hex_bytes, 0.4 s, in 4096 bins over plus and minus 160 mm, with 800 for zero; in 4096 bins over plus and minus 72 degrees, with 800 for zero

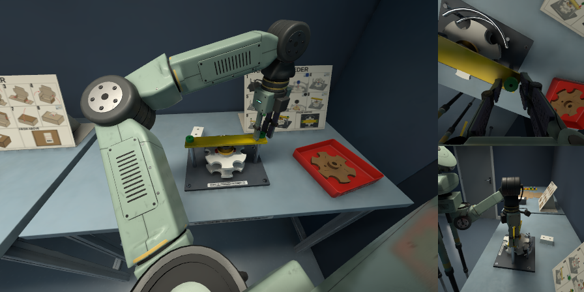R 141 297 377, 0 100 0, 86 0 50, 34. Base. Head -25 43. Camera 460, 0 69 73, 100 0 0

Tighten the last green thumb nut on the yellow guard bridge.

8008008008018052D7B66800800800800800
